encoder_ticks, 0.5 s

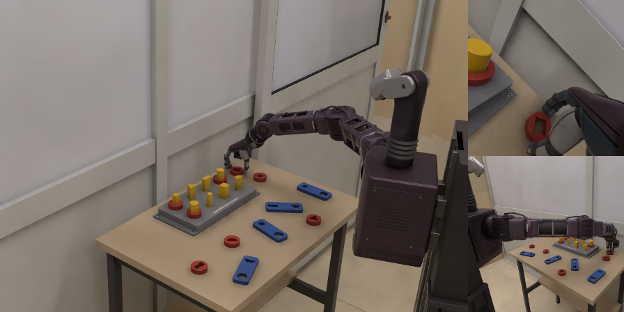R joints 78 68 -98 55 93 -35 8, 537 -549 19, 0 0 -100, 95 -32 0, 50, tips 13 8 105, 20 71 106, 5 70 105, -8 34 55, -18 33 50. Torso joints 602. Base. Camera 111 1399 1051, 20 -87 -44, -97 -24 5
2933,2823,930,2672,3101,1653,2135,50,13,8,105,20,71,106,5,70,105,-8,34,55,-18,33,50,602,0,0,2048

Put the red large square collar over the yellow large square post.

2924,2818,932,2665,3105,1661,2131,37,13,13,105,20,63,106,5,62,105,-8,34,55,-18,33,50,602,0,0,2048
